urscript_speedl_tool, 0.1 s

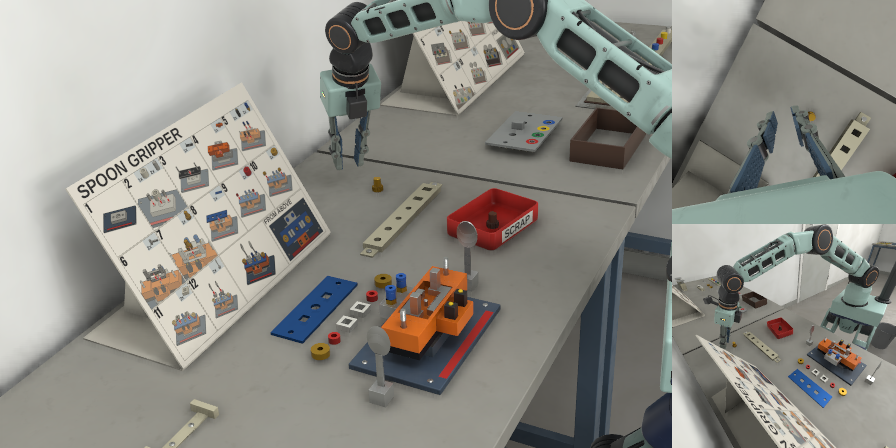R -34 738 1597, -8 95 29, 96 0 26, 28. Base. Camera 814, -4 48 87, 100 8 0

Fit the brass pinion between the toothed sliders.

speedl(in_tool([-0.043, 0.129, 0.008, -0.02, -0.32, 0.11]), a=5)
rq_move(204)
set_base([0.000, 0.000, 0.00])
